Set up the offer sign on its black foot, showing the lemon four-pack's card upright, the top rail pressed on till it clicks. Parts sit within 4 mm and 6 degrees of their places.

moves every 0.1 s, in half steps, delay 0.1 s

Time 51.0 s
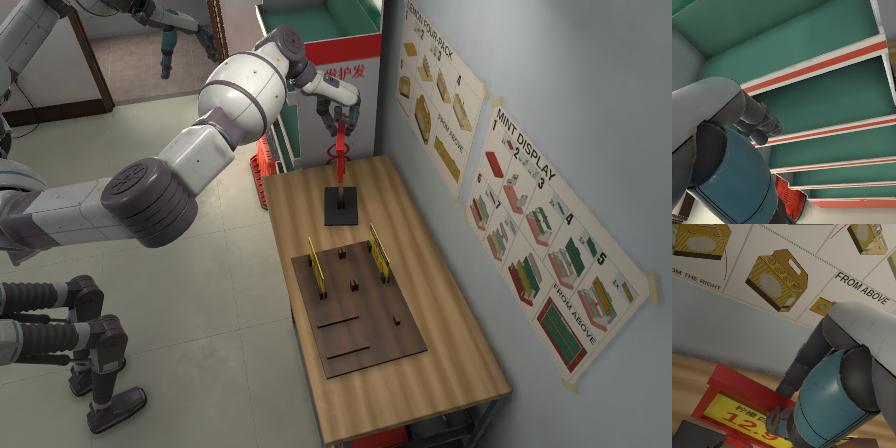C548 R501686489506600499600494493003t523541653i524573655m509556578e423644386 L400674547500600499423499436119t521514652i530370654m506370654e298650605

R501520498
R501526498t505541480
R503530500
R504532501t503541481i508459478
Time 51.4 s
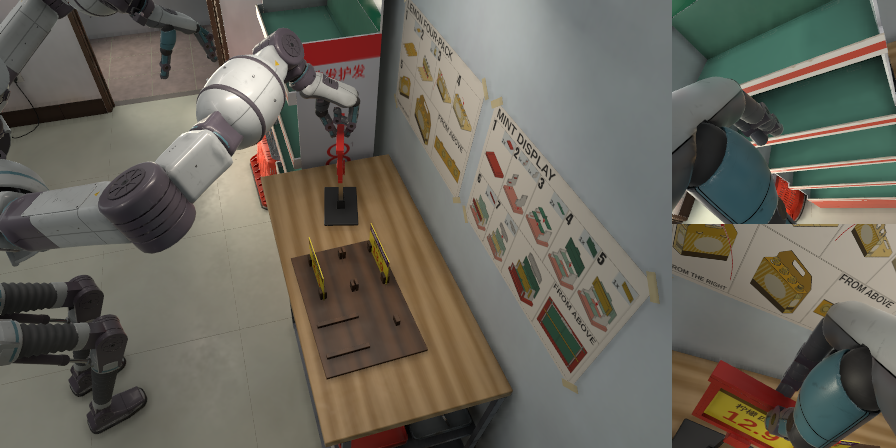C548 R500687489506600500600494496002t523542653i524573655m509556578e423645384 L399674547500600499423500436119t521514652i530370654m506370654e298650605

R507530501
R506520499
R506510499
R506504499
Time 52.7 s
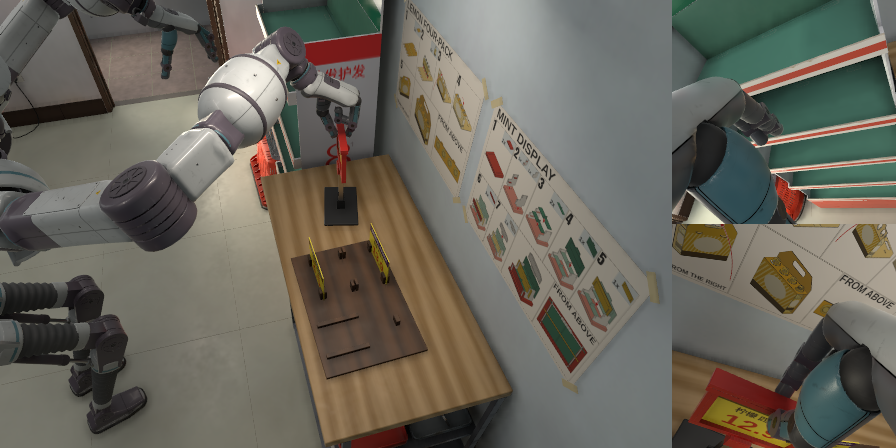C548 R501687489506600500600494496006t521540653i524575655m509556578e423645385 L400674547500600499423499436119t521514652i530370654m506370654e298650605

Ri500500499
Rt500496500i499504500m500500501
R500496500t501492500i499509500m500499506
R500476500t501489501i498512500m500500507
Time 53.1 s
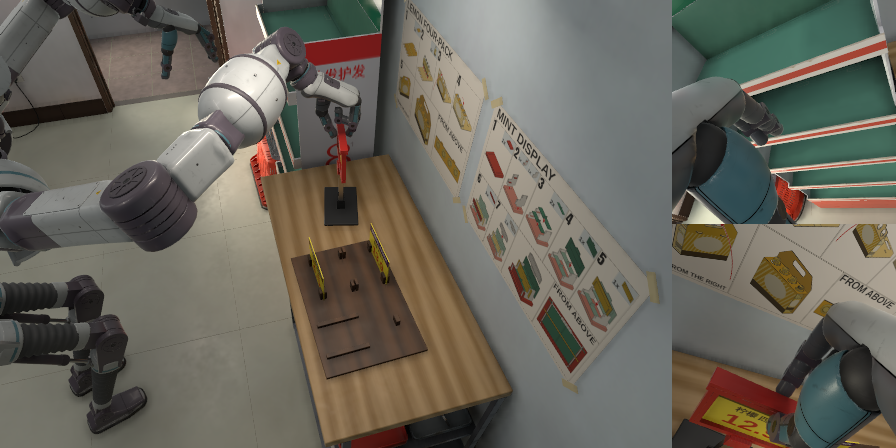C548 R501687489506600500600494496012t521536653i524579655m509556580e423644385 L400674547500600499423499436119t521514652i530370654m506370654e298650605

R497454497t500490501i498511500m500500507e496490502
R480436481m500500507e490488487
R461432460t500497500m499499506e481488463
R440450437m499500503e476502435
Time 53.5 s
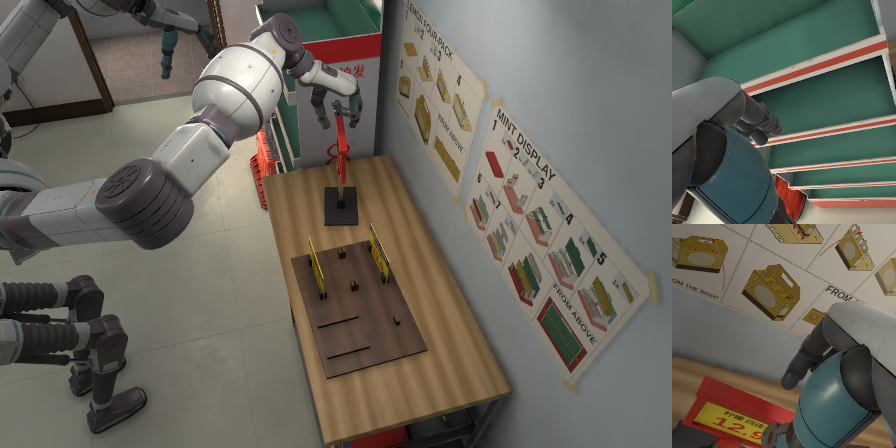C548 R497675485506600500600494496026t521526653i522590655m509555590e420642382 L400674548500600499423499436119t521514652i530370654m506370654e298650605

R431478424m500500502e476520423
R440496432m500500502e479526431
R456500450e486522452
R473502473
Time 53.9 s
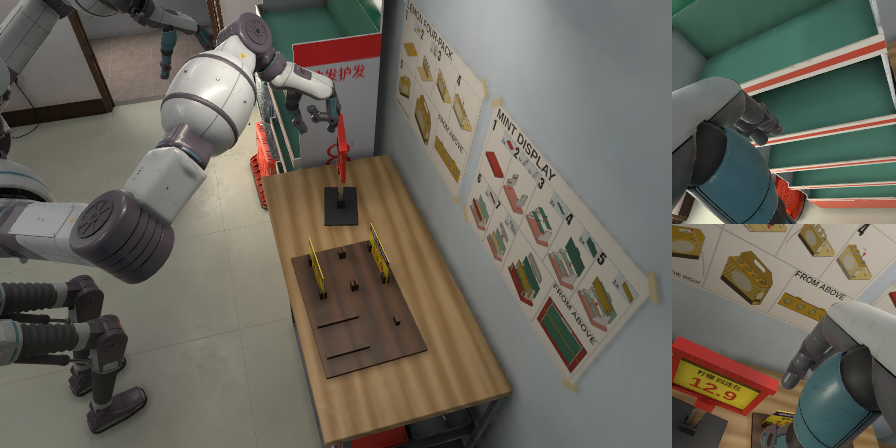C548 R485672471507600500600493496026t521526653i522590655m508555592e416647367 L400674547500600499423500436119t521514652i530370654m506370654e298650605

R485502487
R494500495m500500501
R497500497
hold
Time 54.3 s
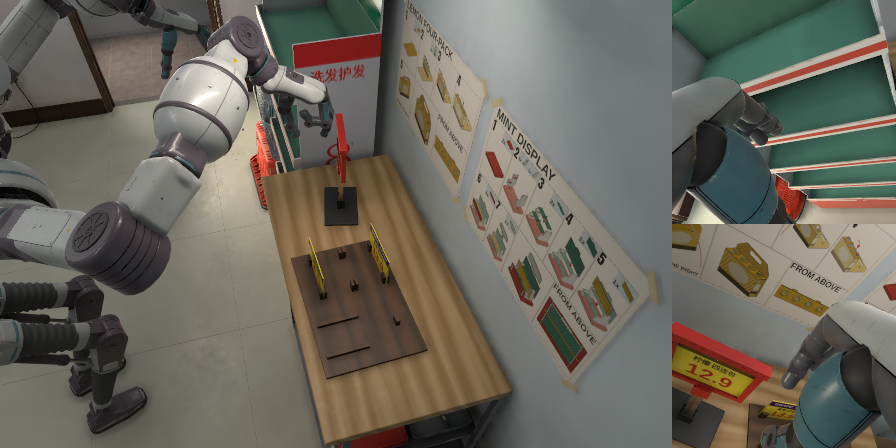C548 R482672470506600500600494496026t521526653i522590655m508555593e415648365 L400674547500600499423499436119t521514652i530370654m506370654e298650605

hold
hold
hold
hold
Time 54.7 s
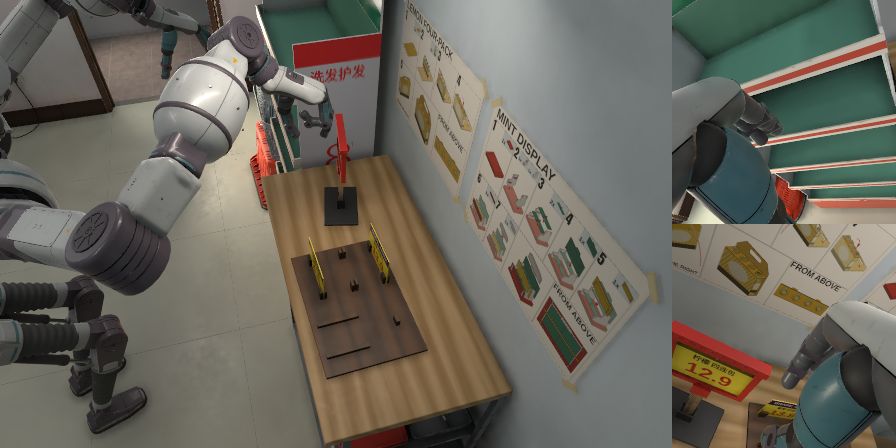C548 R482672470506600499600494496026t521526653i522590655m508555593e415648365 L400674547500600499423499436119t521514652i530370654m506370654e298650605

hold
hold
hold
hold
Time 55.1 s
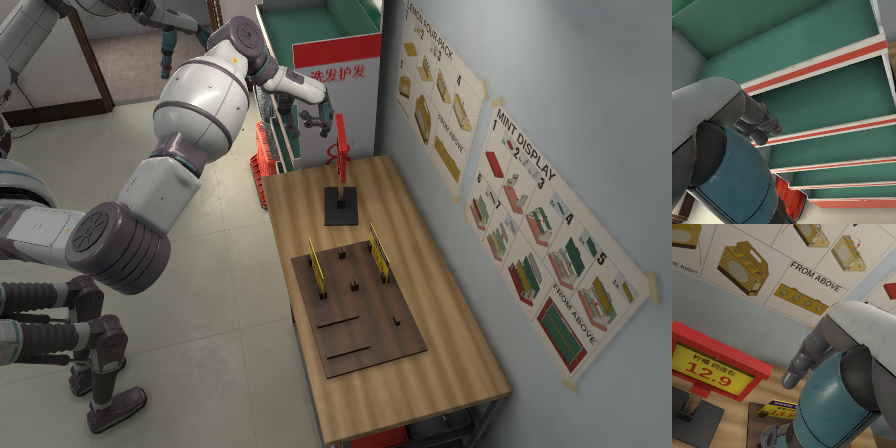C548 R482672470506600499600494496026t521526653i522590655m508555593e415648365 L400674547500600499423499436119t521514652i530370654m506370654e298650605

done
